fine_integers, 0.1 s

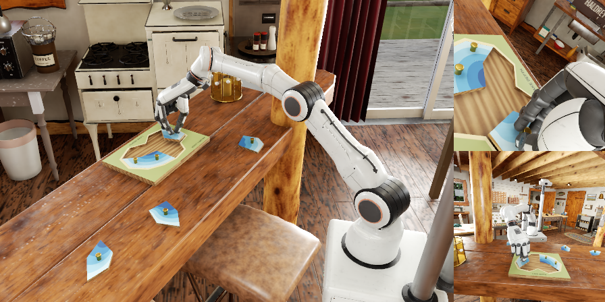R 777 -312 50, 1 8 -100, 96 28 3, 2, tips 21 55 176, 34 75 178, 9 81 178, -15 61 80, -31 59 72. Base. Camera 248 1023 895, 20 -81 -55, -97 -23 0
77684,-31175,4972,-18547,-24810,-1020,223,2146,5474,17643,3403,7517,17792,853,8137,17761,-1465,6063,7962,-3100,5911,7223,0,0,0

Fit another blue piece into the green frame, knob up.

77685,-31180,4554,-18749,-25107,-823,0,2237,6595,17239,3279,7145,17624,828,7543,17511,-1425,6050,7909,-3029,5909,7217,-13,-3,0
